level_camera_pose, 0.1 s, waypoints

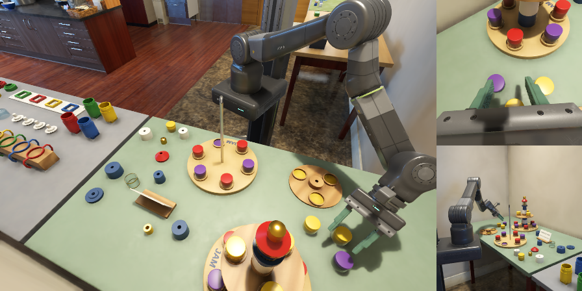R 306 542 195, -56 74 -38, -56 -1 83, 56. Base. Camera 626, -2 72 70, 100 3 0
R577635299444574462444499583056 B500500500

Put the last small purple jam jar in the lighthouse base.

R580637292446573458438500578056 B500501500
